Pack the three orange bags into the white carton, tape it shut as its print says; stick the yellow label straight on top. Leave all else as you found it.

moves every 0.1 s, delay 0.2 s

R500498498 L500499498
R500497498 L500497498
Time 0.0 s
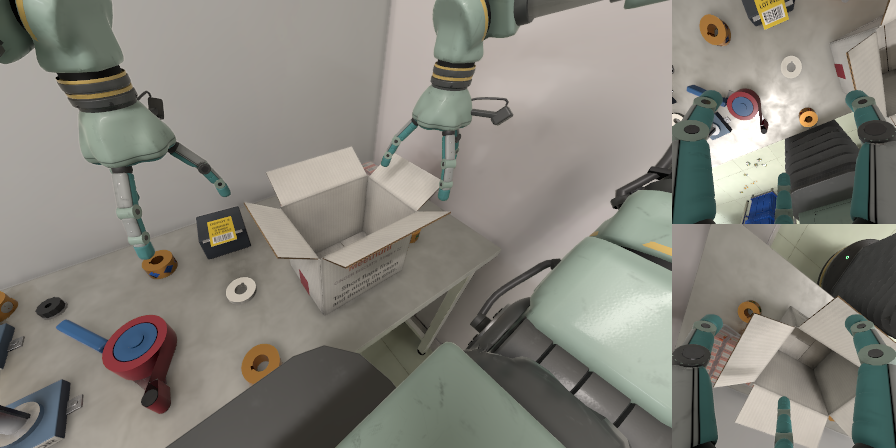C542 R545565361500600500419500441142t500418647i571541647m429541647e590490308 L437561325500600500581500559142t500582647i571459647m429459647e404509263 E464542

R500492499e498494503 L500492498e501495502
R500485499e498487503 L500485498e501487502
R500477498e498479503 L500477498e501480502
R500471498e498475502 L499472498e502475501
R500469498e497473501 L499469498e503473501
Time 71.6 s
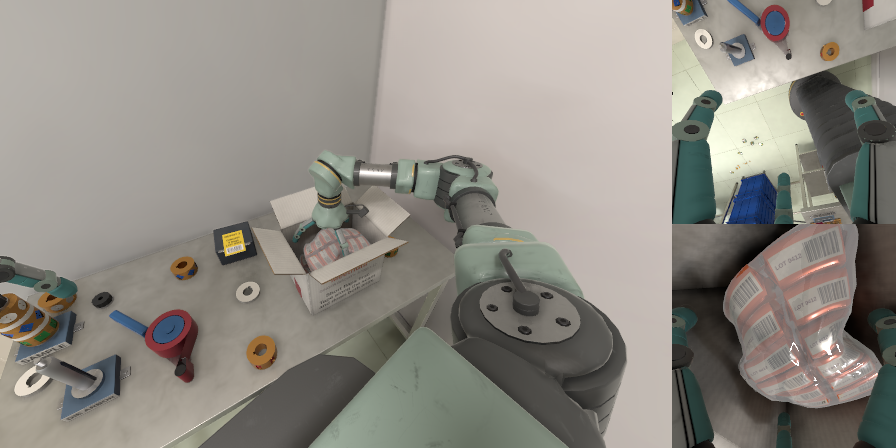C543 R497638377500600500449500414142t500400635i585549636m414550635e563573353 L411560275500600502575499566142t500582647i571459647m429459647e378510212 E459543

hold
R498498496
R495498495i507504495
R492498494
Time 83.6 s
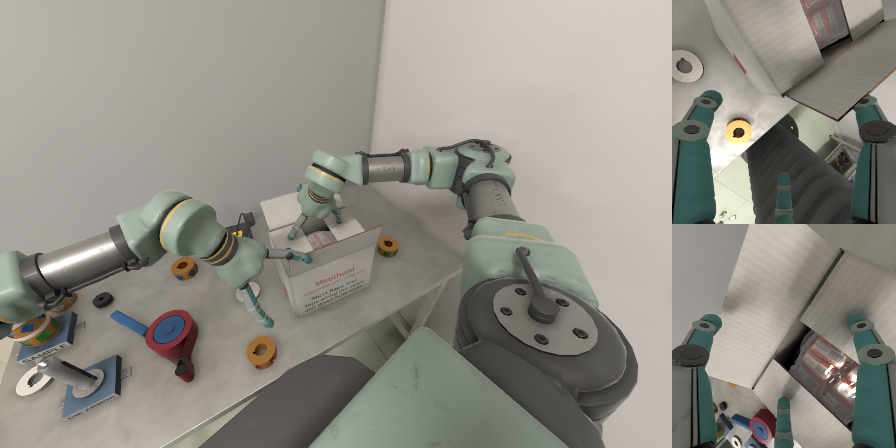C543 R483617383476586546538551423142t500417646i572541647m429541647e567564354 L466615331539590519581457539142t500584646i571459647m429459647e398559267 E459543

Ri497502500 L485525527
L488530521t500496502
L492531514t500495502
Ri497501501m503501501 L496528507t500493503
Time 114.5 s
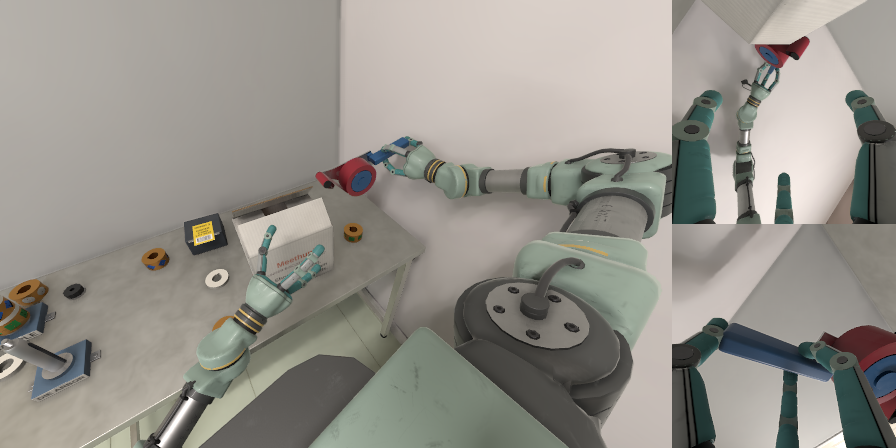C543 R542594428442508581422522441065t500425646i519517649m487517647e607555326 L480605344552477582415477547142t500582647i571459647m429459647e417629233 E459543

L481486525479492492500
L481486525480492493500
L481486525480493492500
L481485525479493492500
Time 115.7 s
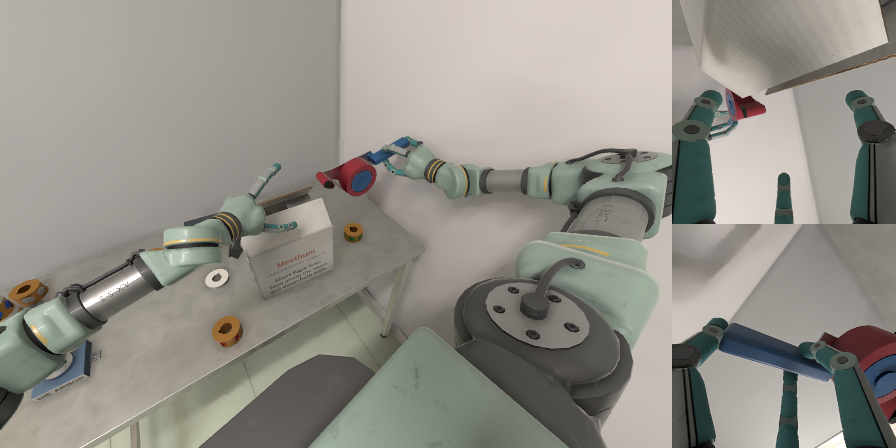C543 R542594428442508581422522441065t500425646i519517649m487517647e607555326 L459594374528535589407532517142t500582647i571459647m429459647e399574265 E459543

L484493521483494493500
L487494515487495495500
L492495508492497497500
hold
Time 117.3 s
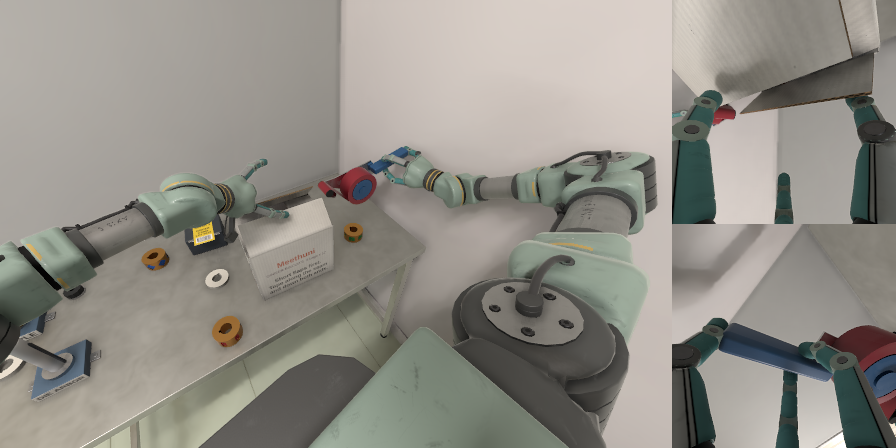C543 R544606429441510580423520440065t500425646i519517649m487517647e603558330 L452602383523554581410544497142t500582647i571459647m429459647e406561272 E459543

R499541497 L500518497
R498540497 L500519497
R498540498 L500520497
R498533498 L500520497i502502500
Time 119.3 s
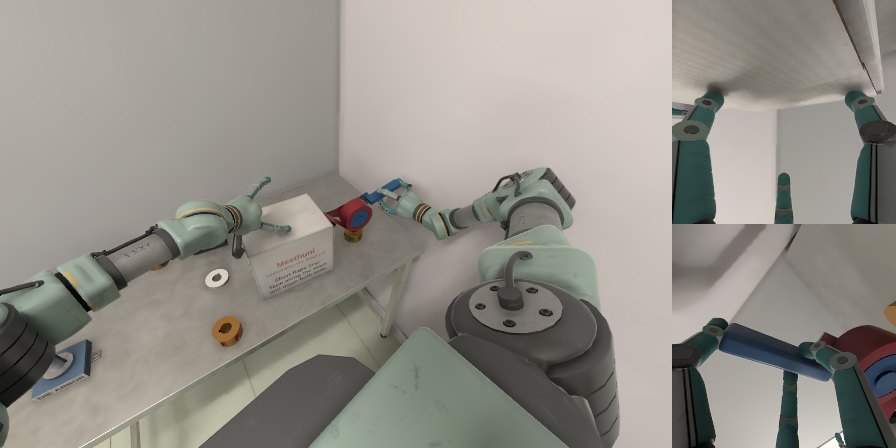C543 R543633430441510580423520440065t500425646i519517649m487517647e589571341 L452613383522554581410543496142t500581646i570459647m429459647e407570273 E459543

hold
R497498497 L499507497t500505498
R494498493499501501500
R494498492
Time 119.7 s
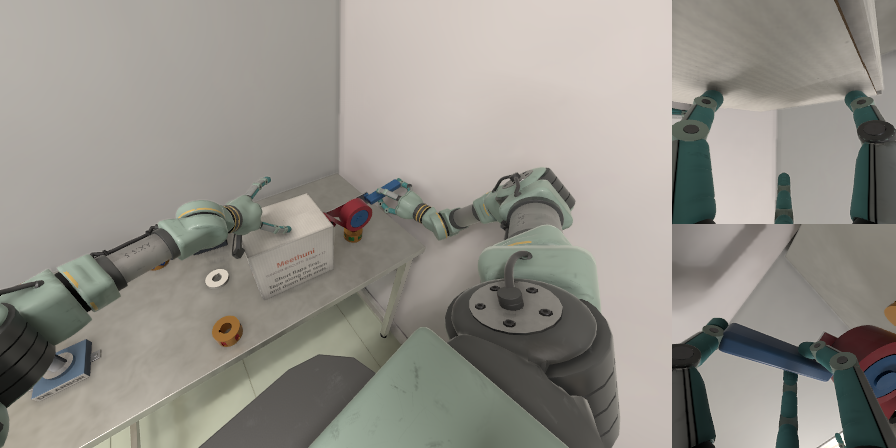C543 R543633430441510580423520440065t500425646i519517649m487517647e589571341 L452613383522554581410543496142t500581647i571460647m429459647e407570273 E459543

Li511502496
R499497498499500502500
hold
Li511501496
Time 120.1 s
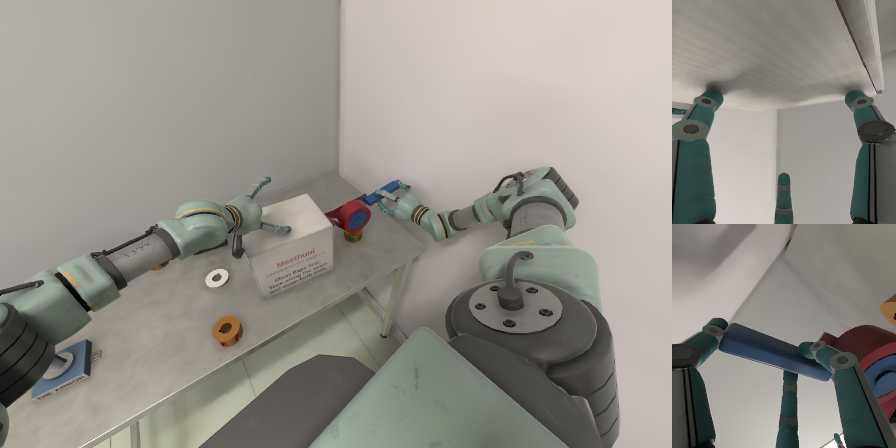C543 R542633428442511581422520441065t500425646i519517649m487517647e590570340 L452613383522554581410543496142t500582647i571460647m429459647e407570273 E459543

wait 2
R499498498
R497498497
Li510501496
R496497497
R496497497 Lt500506497
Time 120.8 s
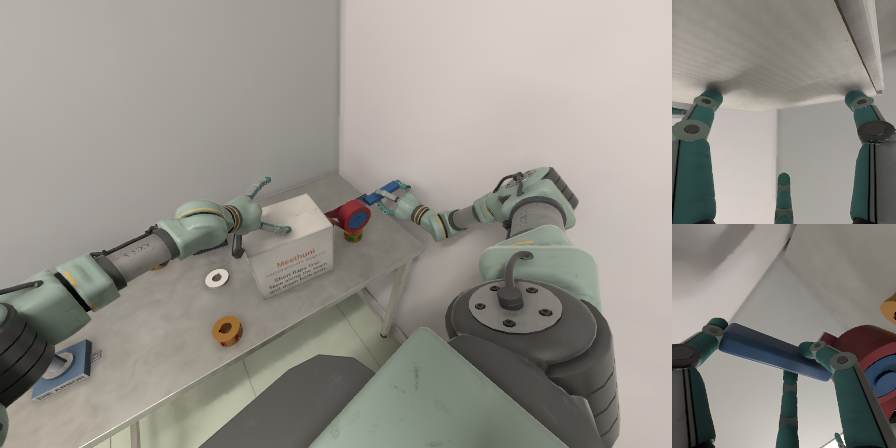C543 R541633428442511580422520441065t500424646i519517649m487517647e590570340 L451613383522554581410543496142t500582647i572460647m429459647e407570273 E459543

Rt501518504i463487478m527481481 Li510500496
Lt500506498
hold
hold
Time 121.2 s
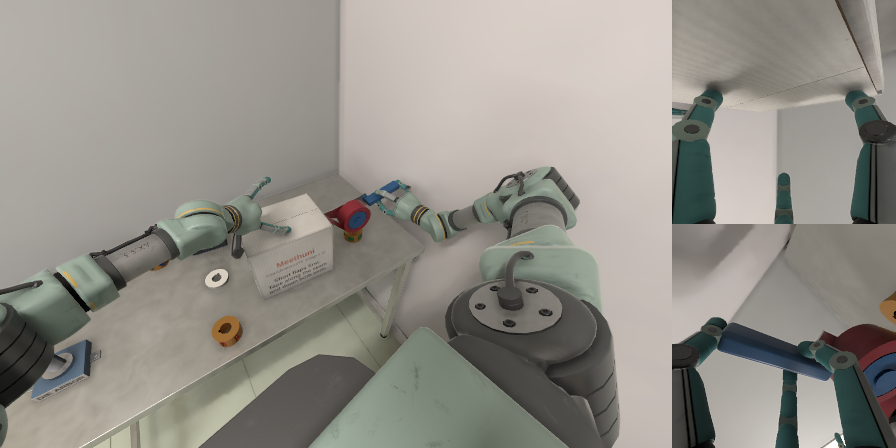C543 R541633428442511581422520441065t500423645i519516649m488516647e590570340 L451613383522554581410543496142t500582646i571460647m429459647e407570272 E459543

R496495498
R496491497
R495486497 Li509500497
R496482497
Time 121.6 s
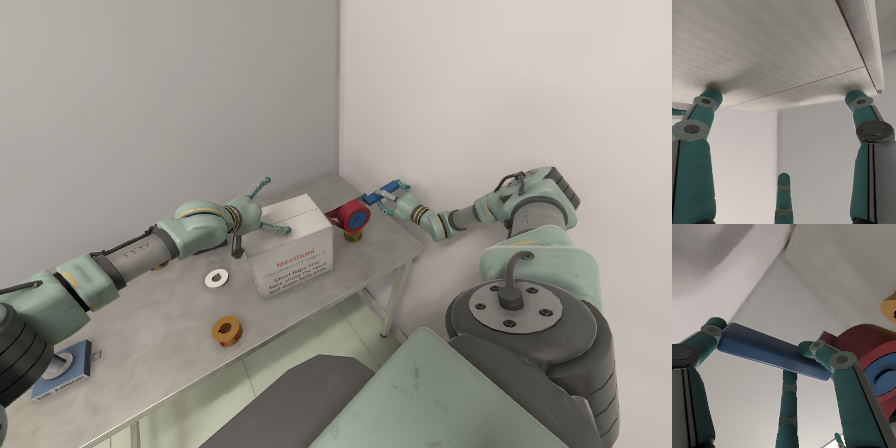C543 R541632428442511581422520441065t500423645i520516649m488516647e591570340 L451613383522554581410543496142t500582647i572460646m429459647e407570272 E459543

R495481497t501518504i462489477m525482482 Lt500506497
R496480497
R495480497 Li509499496
R495480497
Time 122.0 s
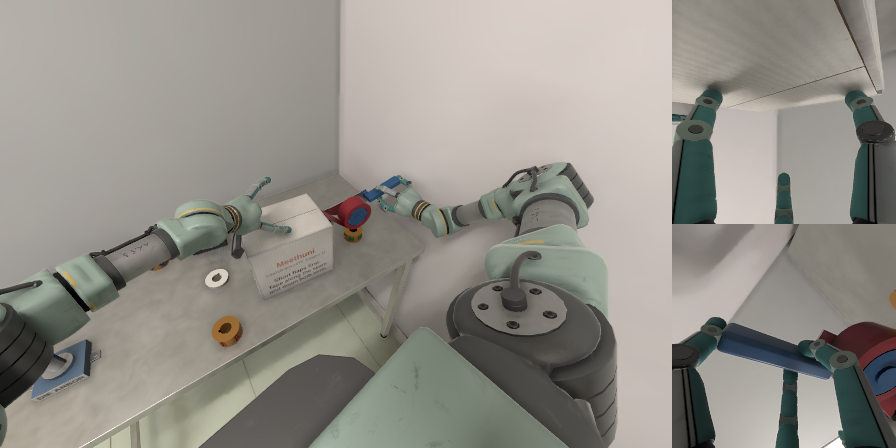C543 R541627427442511581422521441065t500423645i521515649m489516647e594566338 L451613383522554581410543496142t500582647i572459647m429459647e407570272 E459543

R495480497 Li508499496
R495480497
R494481497t501518504m523481482
R494482497t501518504 Li508500496
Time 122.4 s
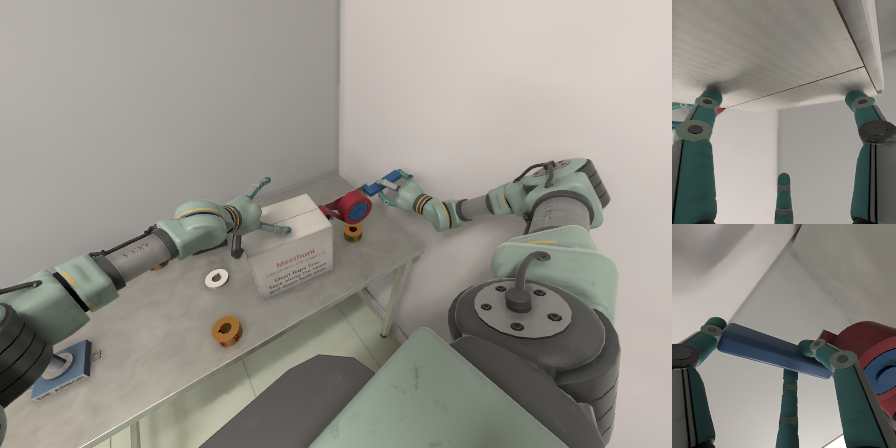C543 R541621427442511581422521441065t500423645i521515649m489516647e597563336 L451613383522554581410543497142t500582646i572459647m429459647e406570272 E459543

R494485497t501518505i460489477m523481483
R495490497t501518504
Rt501519504m523482483
Rt501519504
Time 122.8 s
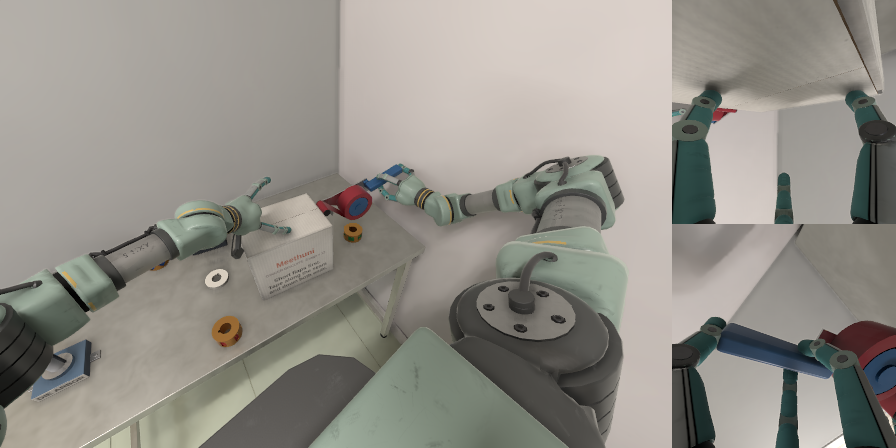C543 R540617427442511581422521441065t500423645i521515649m489516647e598561334 L451613383522554581410542497142t500582646i572459646m429459647e406570272 E459543

Rt501518504i462488477m526481481
Rt501518504 Li507501498
Rt501518504
Rt501518504
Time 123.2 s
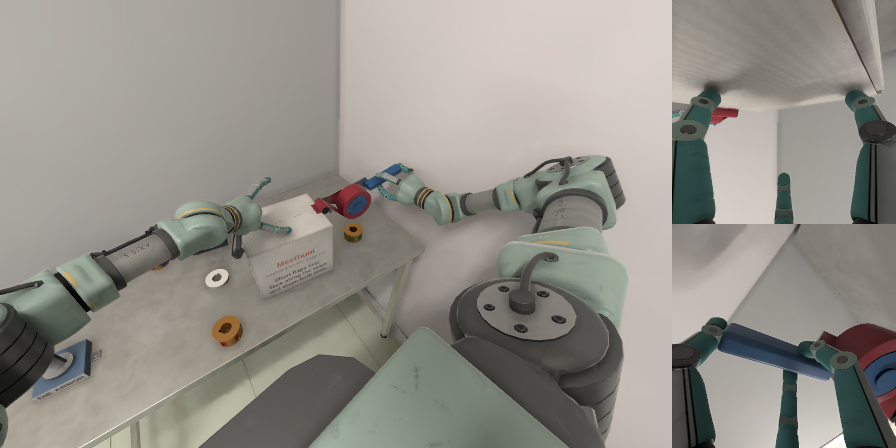C543 R540616427442511580422520441065t500424646i519516649m488516647e599561334 L452613383522554581410543497142t500582646i572458646m429459647e407570272 E459543

R498497498t501518504
R497490498501500499500t501518504 Lt500507498i506501498
R497481497502500496500t501518504
R493468496505499491500t501518504
R490458493508499487500t501518504 Lt500507497
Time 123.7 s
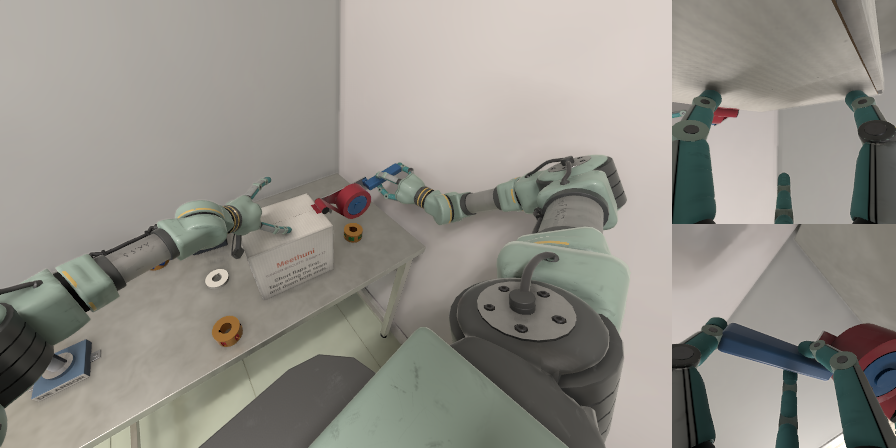C543 R540615427442511581422521441065t500424646i519516649m488516647e599561334 L452613383522554581410543497142t500582647i572459646m429459647e407570272 E459543

R485455491511499484500t501517504 Li506501498
R481458488512498483500t501517504
R478461486512498482500t501517504m526480481 Lt500507496
R477463486512498482500t501517504i463487477
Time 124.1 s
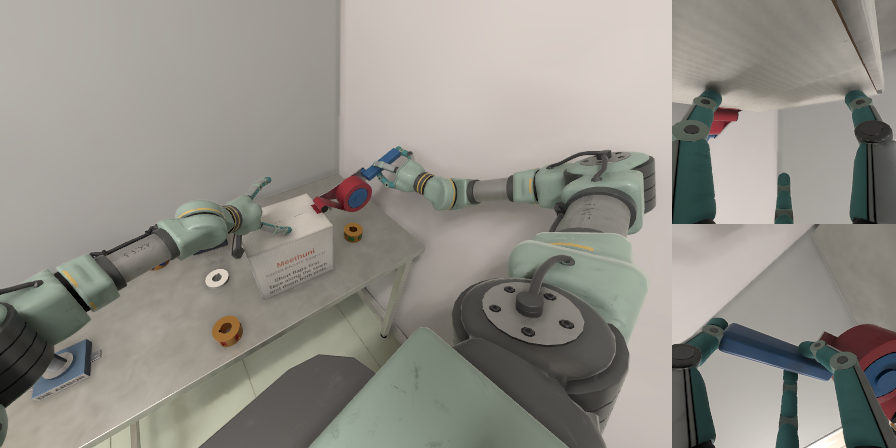C543 R536602425443512581428541444065t500424646i519517649m488517647e604557330 L452613383522554581410542497142t500582647i572459646m429459647e407570273 E459543

R476463485512499481500t501517503
R476464485512498481500t501517504
R475465485512498481500t501517504m526481482 Li506502498
R475466485513498481500t501517504m527481481
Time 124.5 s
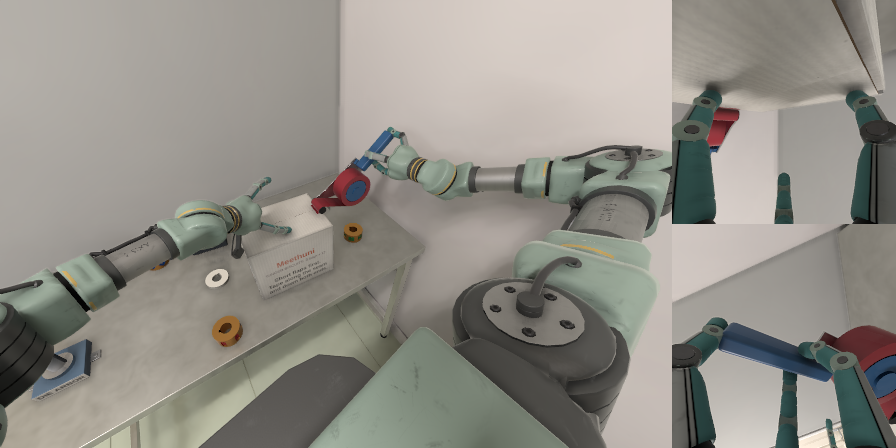C543 R528587420445514582444567451065t500424646i518517649m487516647e607553326 L452613383523554581410543497142t500582646i571459646m429459647e407570273 E459543

R474468485513499481500
R474471484513498480500t501517503i464485477m527482481 Li505502498
R472475483512498480500
R470478482512498480500t501516503i464483477 Lt500506498
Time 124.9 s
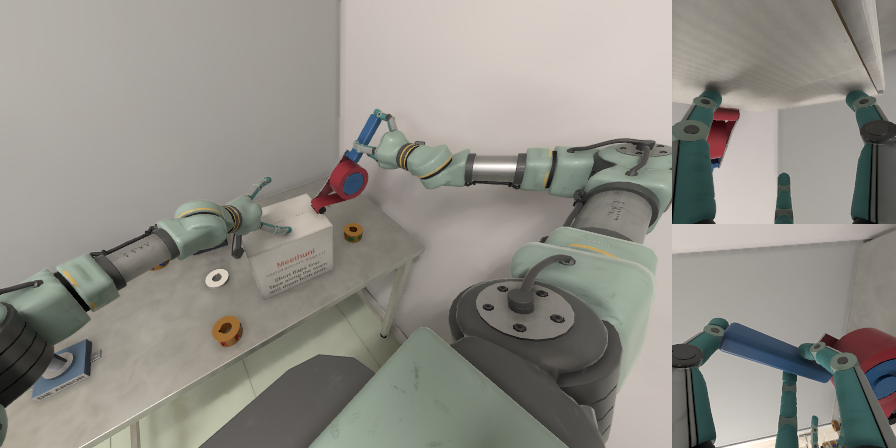C543 R519576415447514584463585462065t500425646i517518648m485517648e606552327 L452613383523554581410543497142t500582646i572459646m429459647e407570273 E459543

R468482481512498480500 Li505502499
R467485480513498479500
R465488480513498479500t501516503i467482477m531483481 Lt500505498
R464490479513498479500t501517503i468481477m531485481
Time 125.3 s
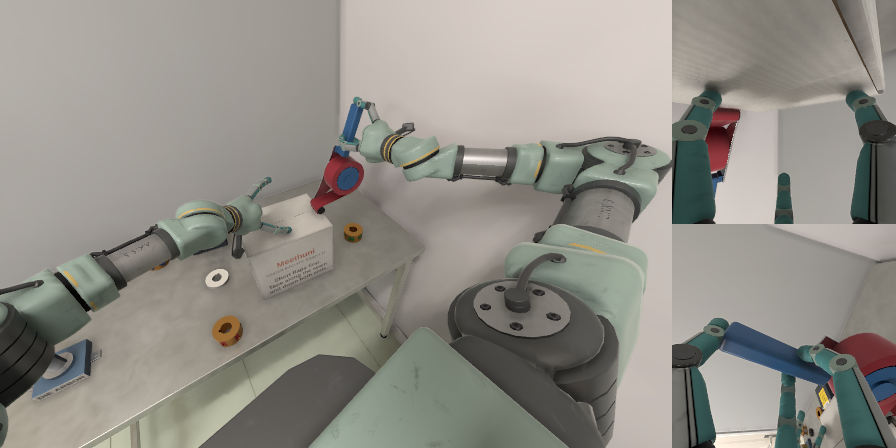C543 R508570409448515584487596475065t500425646i514518648m482516648e602554332 L452613383523554581409542497142t500582646i571459646m429459647e407570273 E459543

R464491479512498479500m532487482 Lt500505498
R464492479512498479500
R464493480512497479500e468511523 Lt500505499
R465494481512498480500t500517504i471481479m534489481e466508523
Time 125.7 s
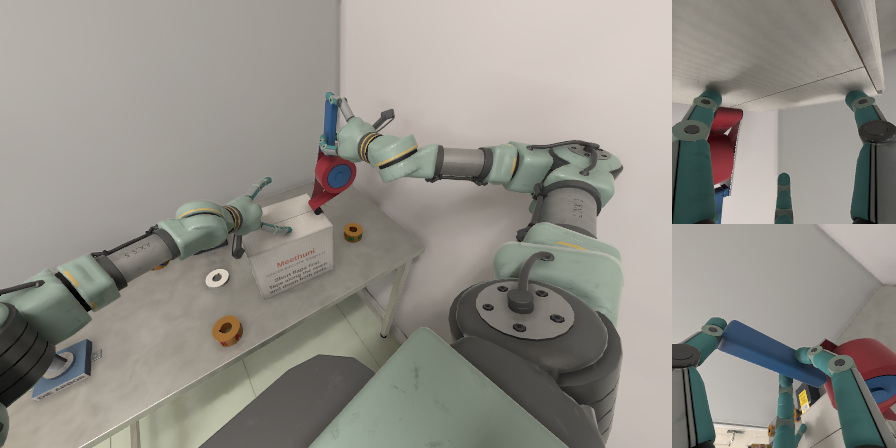C543 R497566403450515585508599488065t500424646i511517647m480515649e596557338 L452613383523554581410542497142t500582646i571459646m429459647e407570273 E459543

R469495483511498482500 Li504503499
R474497485509499485500 Lt500505498
R481500489507499489500t500517504i473481481m536488480
R484503491505500492500 Lt500505497
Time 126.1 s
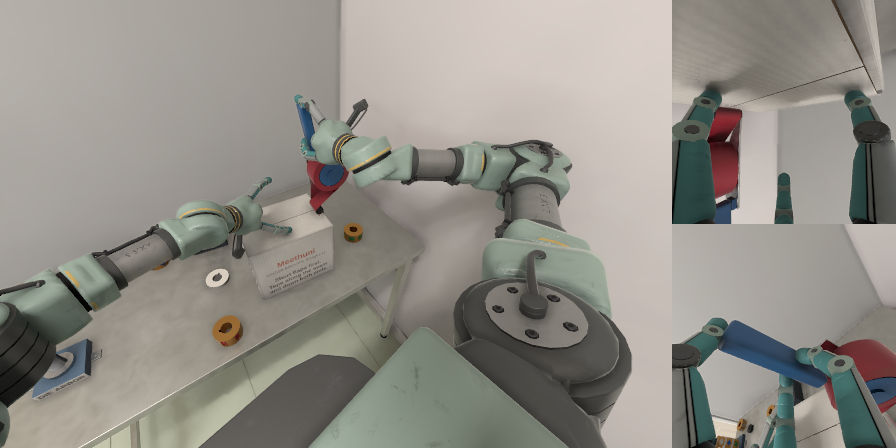C543 R484565396451515586533594502065t500425646i511518647m480516649e583561347 L452613383522554581409542497142t500581648i572459646m429459647e408570273 E459543

R485505491504504496500
R483506489503508500500m536487478
R481506488503510502500i473482481m537485476
R480504488502510504500i471483481m535483476 Lt500505498
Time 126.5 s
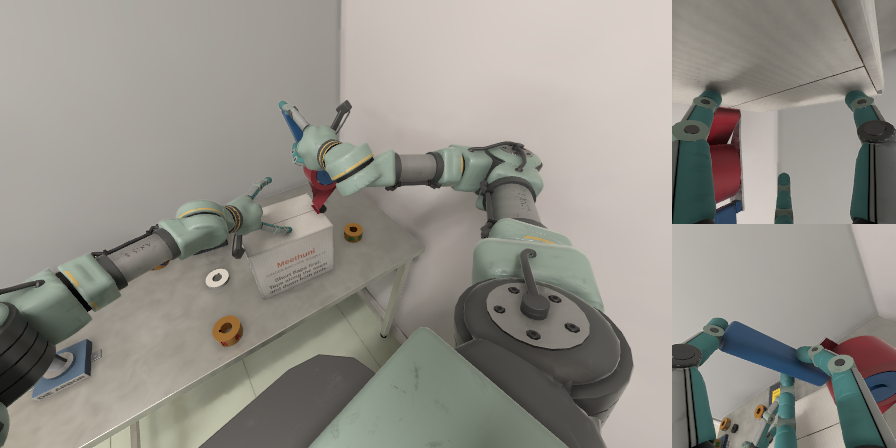C543 R479566393455514588539592505065t500425646i515518648m483517648e573565351 L452613383522554581409542497142t500582647i572459646m429459647e407570273 E459543

R481502488501508503500
R482500488i466485479m530481478 Li503503500
R482499489i464486479m527481480
R483500490
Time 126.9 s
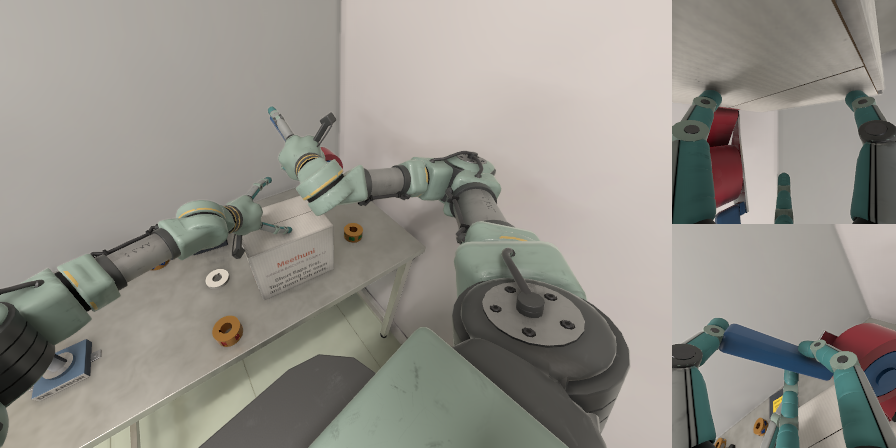C543 R473568390464510593538593504065t500425646i520516649m489518646e562570354 L452613383522554581409542497142t500582646i572459646m429459647e407570273 E459543

R488500493i463486478m527482481
Li503504499
hold
hold
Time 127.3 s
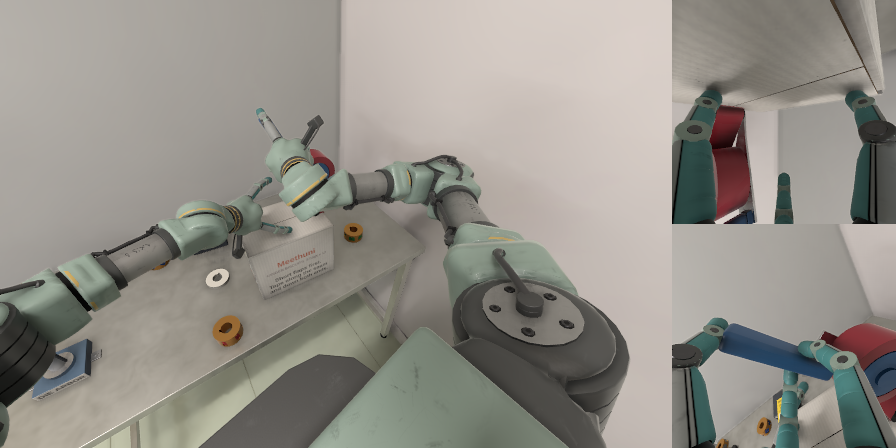C543 R468567387464510593537593504065t500425646i520516649m488517647e554573356 L452613383523554581410542497142t500582646i571459647m429459647e408570273 E459543

R496501497499499502500 L493504493
R492502495499498502500 L486502486t500505498
R488502493 L476499474499498497500
R486502491i463487478m526481482 L472497462499497495500
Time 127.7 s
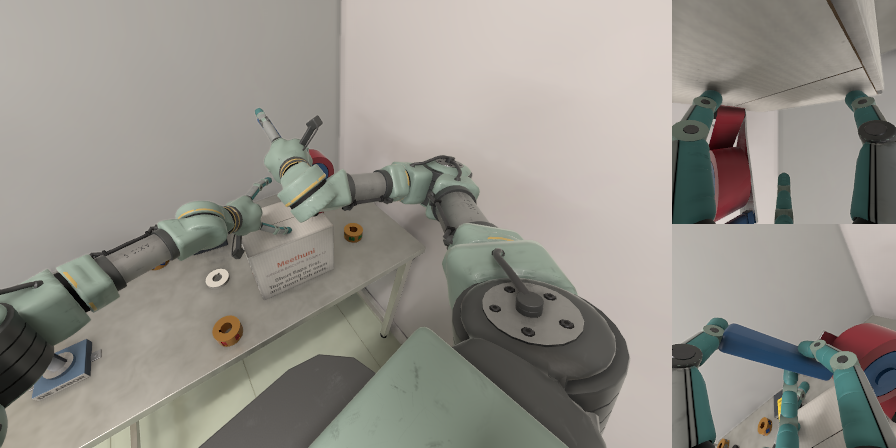C543 R467567387464510593537593505065t500424646i520516649m489517647e553573356 L451613382523554581410543497142t500581647i571459646m429459647e405570271 E459543

R486502491 L480498455501493491500t500503499
R487501491 L494499453503489488500t500497501i502501500
R489501491 L505500454504485487500t500496502i498498500
R490501492 L509500455505484486500i497497500
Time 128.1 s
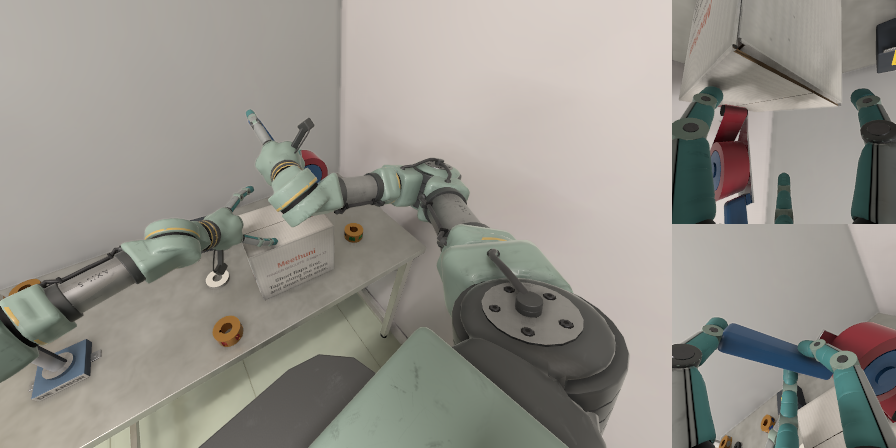C543 R464568384463510592537593505065t500424646i520516649m489516647e550575356 L444613370522552582413549492142t500586645i574463646m429459647e396573263 E459543

R490501492e485501501 L509501456505484486500t500498501
R488501492e484501501 L511504458505484486500i499498500
R487501492t501518504i462488478m525482482 L520510467505485487500
R486501492498500501500 L534518478504487489500
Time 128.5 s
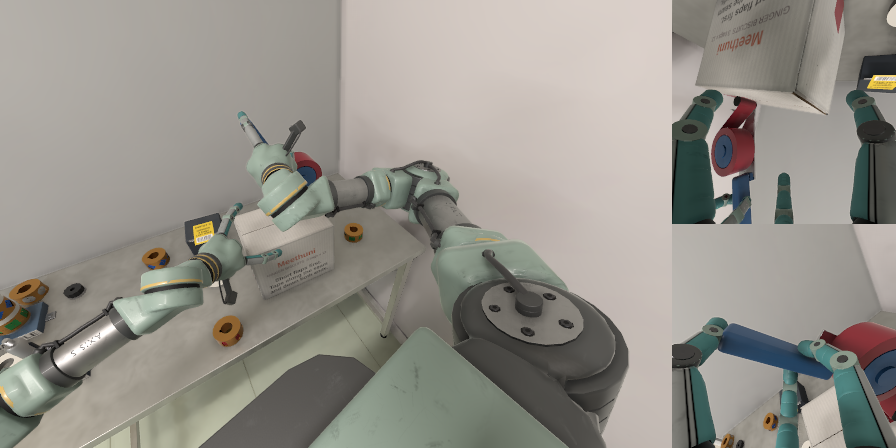C543 R459567382463509592537593505065t500424646i520516649m488516647e543576356 L447614352512544589427565478142t500582647i571460646m429459647e393597248 E459543

R485501491 L545524492503491492500
R484501490 L551528503502494495500
R482502488 L554530509501495496500e553530512
R480502487 L554530510501496497500e554524512
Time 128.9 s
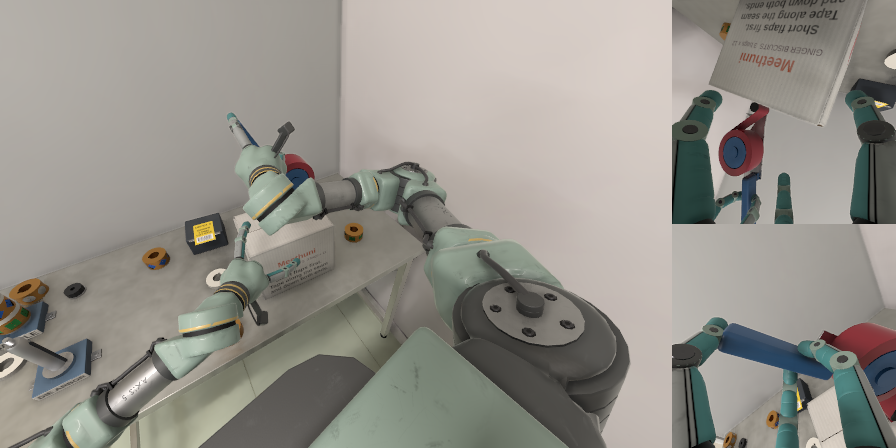C543 R454567379463510592537593505065t500424646i520516649m488516647e536578356 L461622348506539592439574472142t500582647i571459646m429459647e409614246 E459543

R478502486 L551529511501496497500e552519511
R477501486 L544528513501497497500e547514510
R477501486 L528524520501498498500e533504513
R477501486 L511520526e519495516
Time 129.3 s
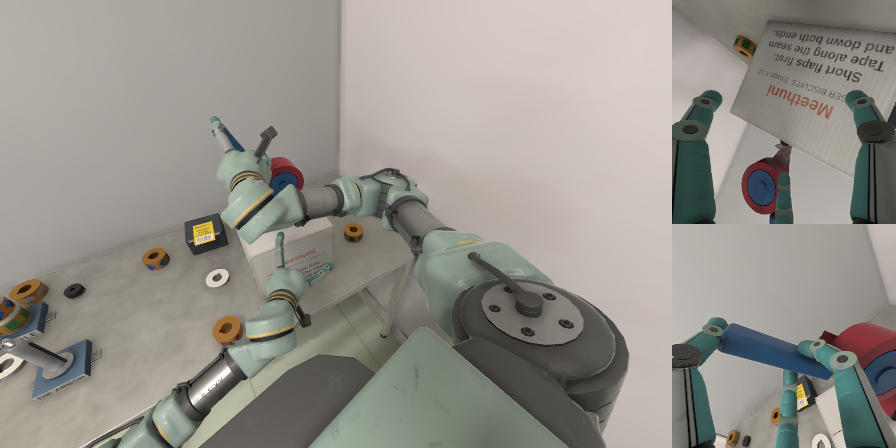C543 R447568375463510592537593505065t500424646i520516649m488516647e526581354 L479633353502538592443576470142t500582647i571459646m429459647e428623250 E459543

R478501487 L498515526
R477501486t501518504i462488477m525481482 L494513521
R478501486t501518504 L494512513
R478501485t501518504 L497510507
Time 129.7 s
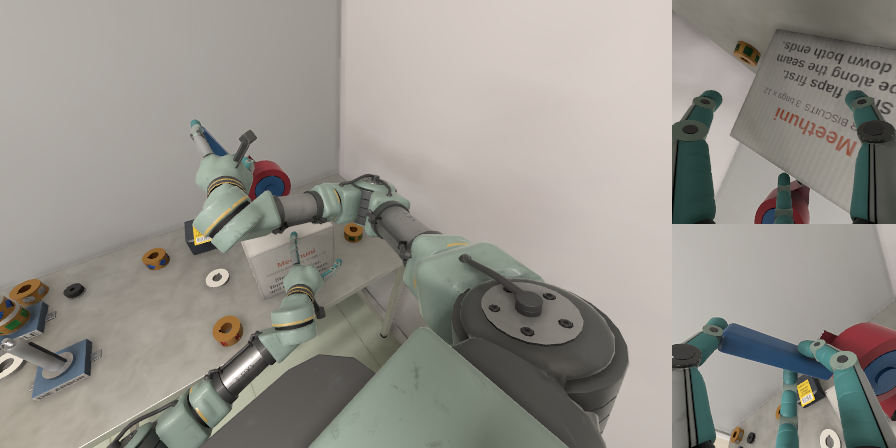C543 R440568372463510592537593505065t500424646i520516649m488516647e519582353 L481639361502538593444577470142t500582647i571459646m429459647e433621254 E459543

R479501486t501518504 L498507503
R478501487t501518504 Lm504505503
R478501488t501518504 Lm505507504
R478501488t501518504m526482482 L498502501m507508504
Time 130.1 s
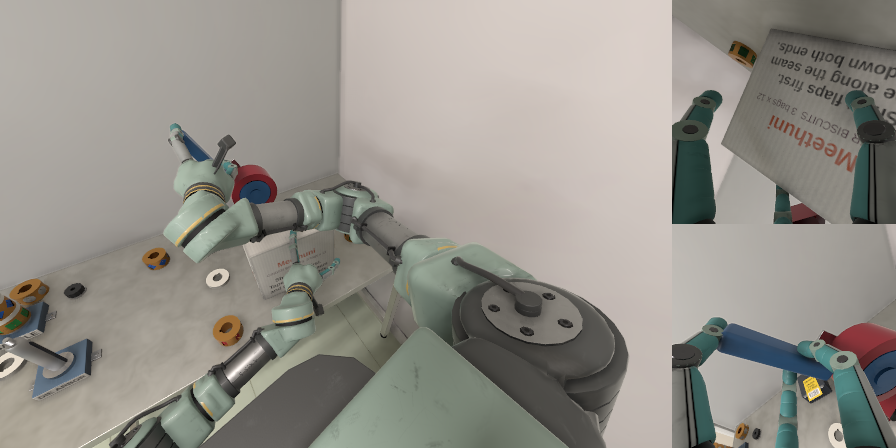C543 R431568367463510592537593505064t500424646i519515649m488515647e508584349 L481642364502536593443577471142t500582647i571459646m425454644e434621256 E459543

R478501487 Lm508510505
R478501487498499501500 Lm509511505
R481500489499496499500 Lm509512505
R484500491499493495500 Lm510512506
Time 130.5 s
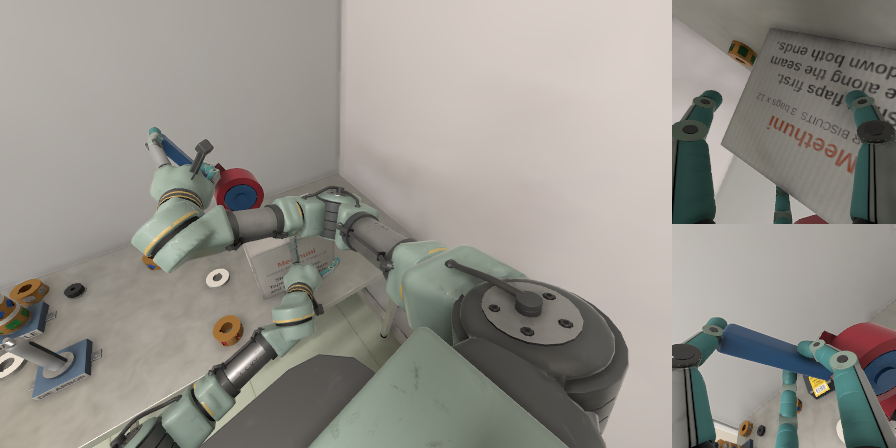C543 R424568363463510592537593505065t500424646i519515649m488516647e499585345 L481642364502536593443577471142t500582647i571459646m425454644e434621256 E459543

R485502491500490491500 Lm510513506
R484501490501489488500t501516503i464481474m528485482e500476508 Lm511514506
R478506486505491484500t501515503i470479478m534486480e490477502 Lm512515506
R472514483508495481500t501515503m535486479 Lm513515506
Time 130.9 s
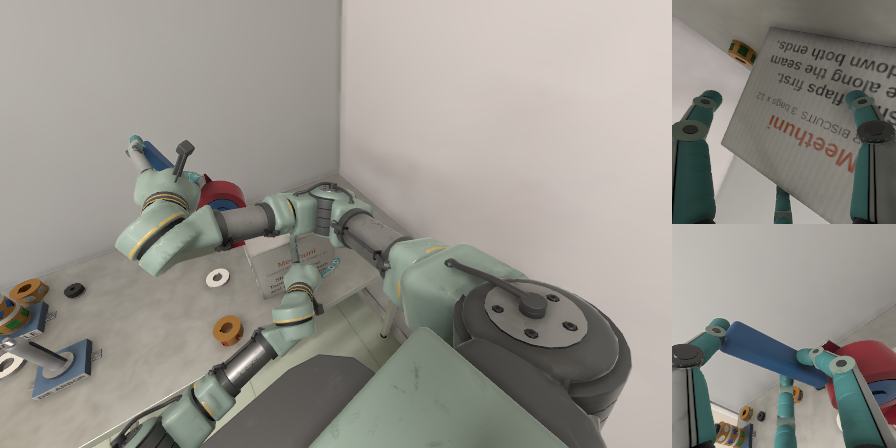C543 R418569360456514589543590508065t500426647i511520646m480516650e498582346 L481642364502536593443577472142t500582647i571459646m425455644e434621256 E459543

R467520480510497480500i474478480 Lm513515507
R466523480511498479500m537486478 Lm514515507
R468524480511499479500 Lm515516507
R470525481511499479500
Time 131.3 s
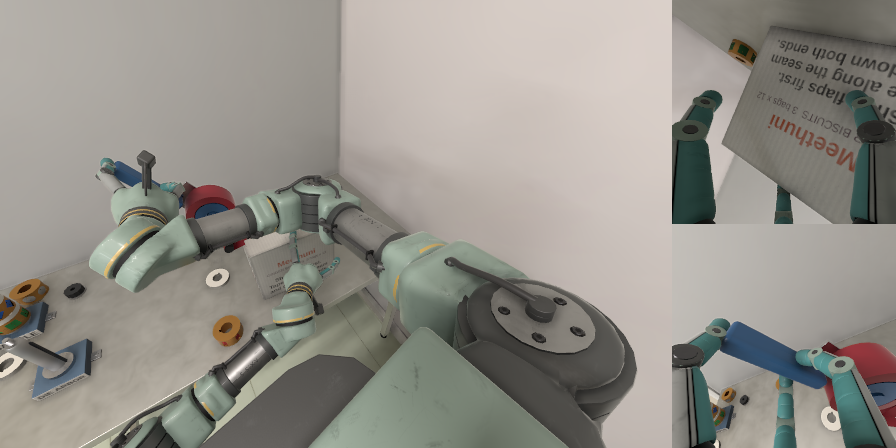C543 R406576353454517587564575520065t500426647i510519646m478516649e489576342 L481641364502536593443577472142t500582647i571459646m426456645e434621256 E459543

R472528482511499479500m537488479 Lm515517507
R474531484511499479500 Lm516517507
R475534485511499479500i474478481 Lm517518507
R477537485511499479500
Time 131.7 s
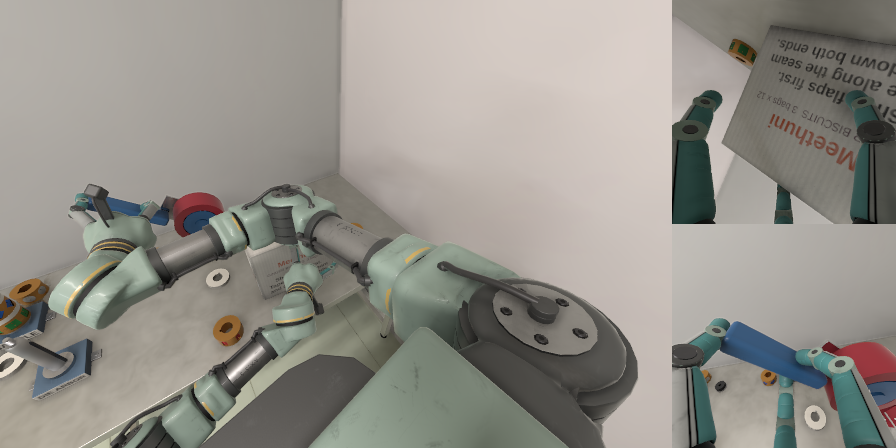C543 R396587347457516589580553529065t500426647i510519646m479516649e479576334 L481641364502535593443577472142t500582647i571459646m426457645e434621256 E459543

R478537486511499479500 Lm517518507
R480536487510499480500 Lm518519507
R484528490508499484500
R489520492506499488500t499515503i475477481m538488478 Lm518520507
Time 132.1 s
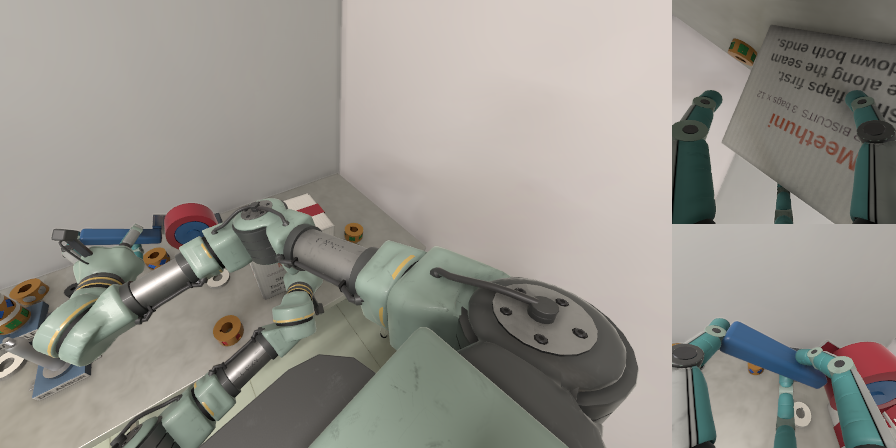C543 R387600343460515591590528535065t500426647i510519647m479516649e470577324 L481641364502535594443577472142t500582647i571459646m427457646e435621256 E459543

R495510496 Lm518520507
Lm519520507
hold
Lm519520507
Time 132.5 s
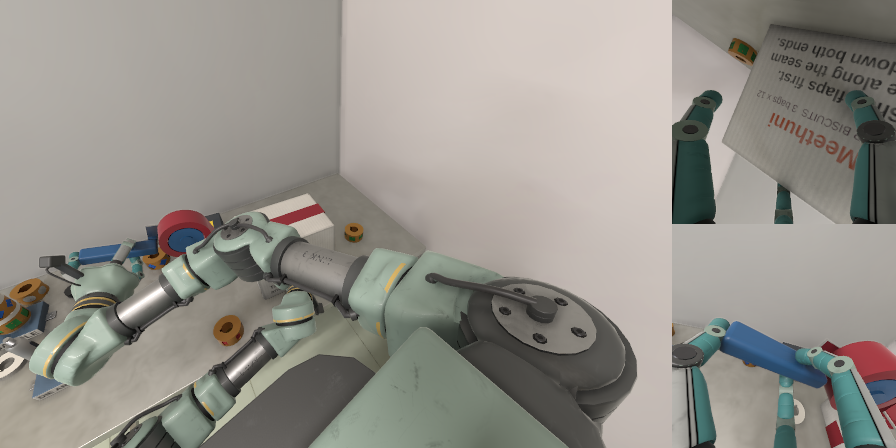C543 R384606341461514591592517536065t500426647i510518647m479516649e466578320 L481641364502535594443577472142t500582647i571459646m427458646e435621256 E459543

R501498500501500498500 Lm519521507
hold
Rt499516503m538489478 Lm520521507
R502498500 Lm520521506
R506496502502501497500
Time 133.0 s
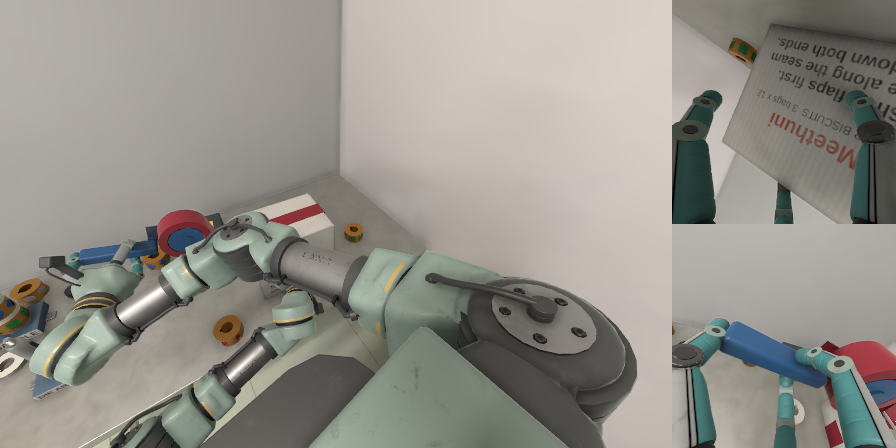C543 R384606341461515591592517536065t500426647i510518647m479516649e466578320 L481641364502535594443577472142t500582647i571459646m428458646e435621256 E459543

R510494504 Lm520521506
R512493505502501496500t499516503i475477481 Lm520521506
R512493505t499516503e506495510
R509494503501500497500t499516503e502494506
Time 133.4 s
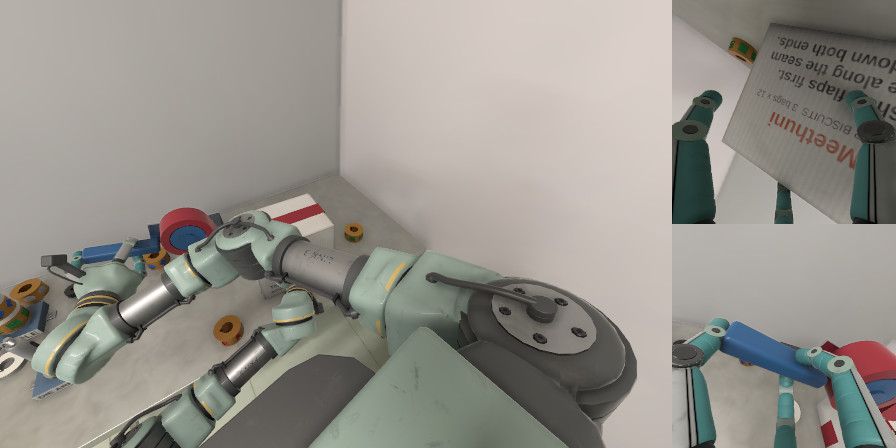C543 R386605342462514591592515536065t500426647i510518647m479516649e467578321 L481641365502535594443577472142t500582647i571459646m429458646e435620256 E459543

Rt499516503
Rt499517503i477479482m539490477
Rt499517503
Rt499517503 Lm520522507
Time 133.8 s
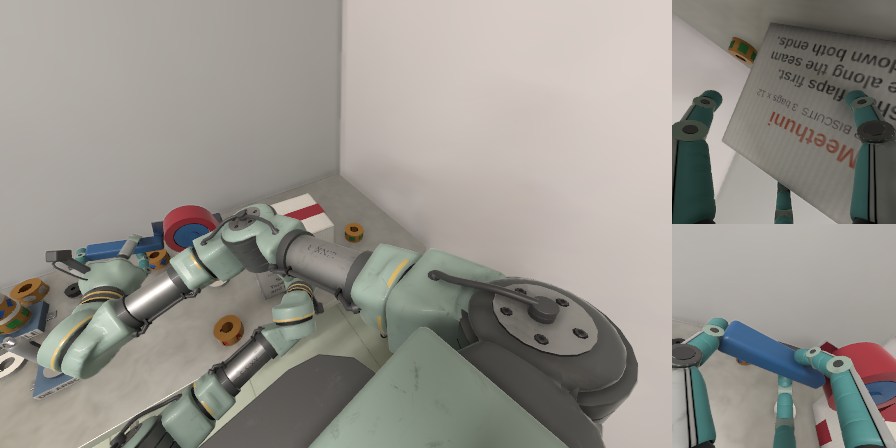C543 R388604342462515591592514536065t500425646i509517647m478515649e469577323 L481641365502535594442577472142t500582647i571459646m429459646e435620256 E459543

Rt498517503
Rt498517503m539491477
Rt498517503
Rt498517504
R503502502t498517504
R503506502t498517504
R503510502t498518504
